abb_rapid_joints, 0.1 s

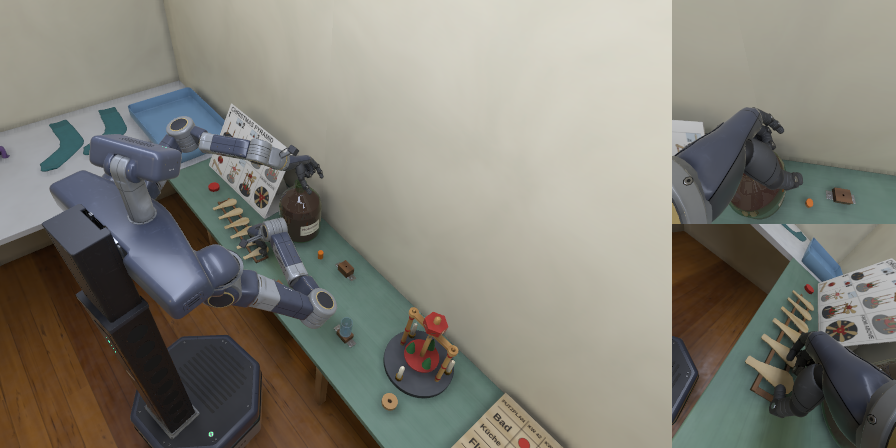R joints 37 58 -91 106 65 -60 -10, 391 14 36, 0 2 -100, 25 97 2, 25, tips 16 19 106, 16 75 108, 7 43 74, -10 40 66, -22 39 59. L joints 14 102 -80 85 61 -68 104, 580 -88 302, 17 -57 -81, -97 -26 -3, 48, tips 15 -4 125, 15 -90 126, 6 -44 74, -10 -40 66, -21 -39 59. Torso joints 489. Base. Camera -268 -823 1304, 55 41 -73, 65 -76 6
T_ROB_R: MoveAbsJ [37.4,58.4,-90.7,105.8,65.2,-60.1,-10.0], vmax, fine, tool0;
T_ROB_R: g_MoveTo 25.5;
T_ROB_R: Set_thumb [16.2,18.6,106.3];
T_ROB_R: Set_index [16.2,75.0,107.7];
T_ROB_R: Set_middle [6.5,43.3,74.1];
T_ROB_R: Set_ring [-10.1,39.9,65.9];
T_ROB_R: Set_little [-21.7,39.5,59.5];
T_ROB_L: MoveAbsJ [14.2,102.1,-80.5,85.0,60.9,-67.8,104.3], vmax, fine, tool0;
T_ROB_L: g_MoveTo 48.1;
T_ROB_L: Set_thumb [15.1,-3.8,124.7];
T_ROB_L: Set_index [14.9,-89.9,125.6];
T_ROB_L: Set_middle [6.5,-43.9,73.8];
T_ROB_L: Set_ring [-10.0,-40.5,66.0];
T_ROB_L: Set_little [-21.1,-39.1,59.4];
Set_torso [489.0];
Set_base [0.0,0.0,0.0];

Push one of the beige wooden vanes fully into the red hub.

T_ROB_R: MoveAbsJ [37.7,56.9,-92.0,104.7,64.0,-58.9,-11.1], vmax, fine, tool0;
T_ROB_R: g_MoveTo 25.3;
T_ROB_R: Set_thumb [16.0,18.5,106.5];
T_ROB_R: Set_index [16.0,74.8,107.7];
T_ROB_R: Set_middle [6.5,43.3,74.2];
T_ROB_R: Set_ring [-10.1,39.8,65.9];
T_ROB_R: Set_little [-21.8,39.6,59.0];
T_ROB_L: g_MoveTo 48.3;
T_ROB_L: Set_thumb [15.2,-3.9,124.7];
T_ROB_L: Set_index [14.9,-90.1,125.6];
T_ROB_L: Set_middle [6.5,-44.0,73.4];
T_ROB_L: Set_ring [-10.1,-40.5,65.6];
T_ROB_L: Set_little [-21.2,-39.1,59.0];
Set_base [-0.1,-0.2,0.0];
